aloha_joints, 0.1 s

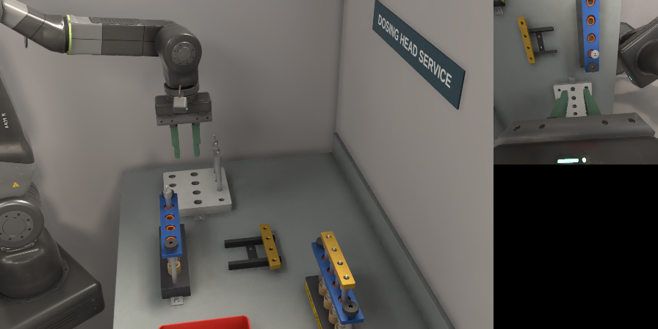R joints 21 10 91 -1 80 -76, 379 -193 199, -1 -1 -100, -83 56 0, 29. Torso joints 383. Camera -255 -1082 809, 58 64 -51, 73 -68 -2
[0.362, 0.166, 1.585, -0.009, 1.395, -1.334, 0.27, 0.383]

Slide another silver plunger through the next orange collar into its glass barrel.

[0.280, 0.245, 1.510, -0.004, 1.389, -1.254, 0.27, 0.383]
